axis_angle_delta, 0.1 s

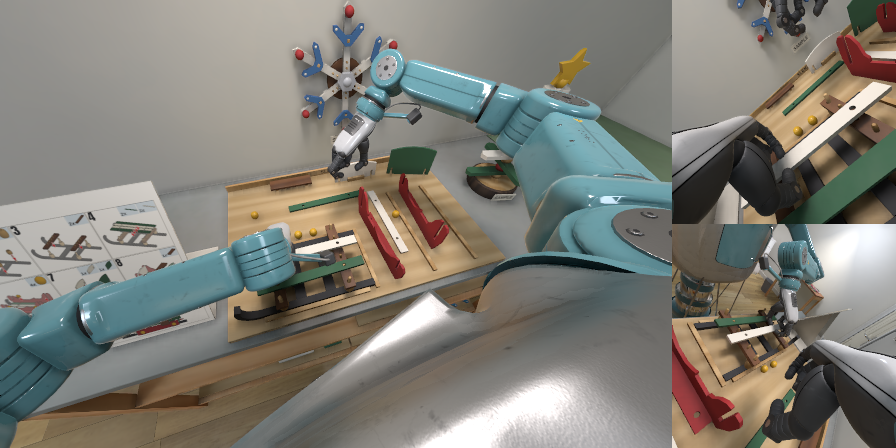R 477 -322 166, 0 0 -100, 0 100 0, 21, tips 17 22 107, 17 72 108, 6 43 74. L 404 -101 79, 1 -4 -100, -96 29 -2, 8, tips 18 -30 106, 19 -63 108, 6 -44 63. Base. Head -35 52. Camera 132 -43 531, 51 -35 -79, -57 -82 0

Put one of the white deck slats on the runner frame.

right position: 0.0 0.0 0.0; thumb: 0.0 0.0 0.0; index: 0.0 0.0 0.0; middle: 0.0 0.0 0.0
left position: 0.0 0.0 -0.4; gripper: 0.0; thumb: 0.0 -0.7 -0.4; index: 0.0 0.8 -0.4; middle: 0.0 0.0 0.0
base: 0.0 0.0 0.0
